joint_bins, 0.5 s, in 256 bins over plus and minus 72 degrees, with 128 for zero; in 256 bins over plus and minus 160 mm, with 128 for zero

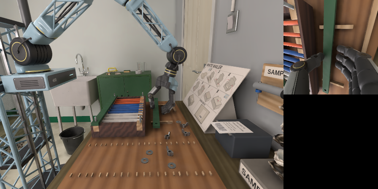R joints 17 52 14 90 -13 58 8, 705 -84 44, -32 4 -95, 94 -10 -32, 36, tips 0 -32 176, 30 27 178, 0 27 178, -30 27 179. Torso joints 567. Camera 596 -820 322, 3 96 -27, 100 -4 -5

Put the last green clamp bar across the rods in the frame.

129 116 128 147 125 103 132 53 128 128 128 128 128 128 128 128 128 128 128 128 127
